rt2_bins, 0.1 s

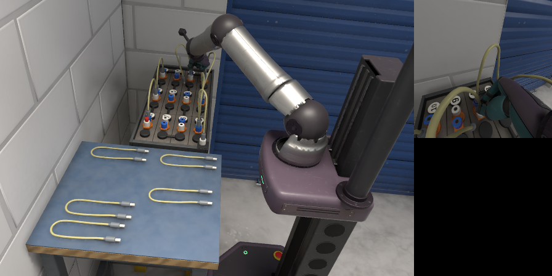R 409 -681 80, 40 -35 -85, -65 -76 0, 0, tips 15 36 126, 16 52 126, 6 43 70, -10 40 62, -21 40 56. Base. Camera 332 763 792, -2 -79 -61, -100 -5 9

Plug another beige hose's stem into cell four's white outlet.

0 128 128 124 128 128 128 255 128 128 128 128 128 128 128 128 128 128 128 128 128 128 128 128 128 128
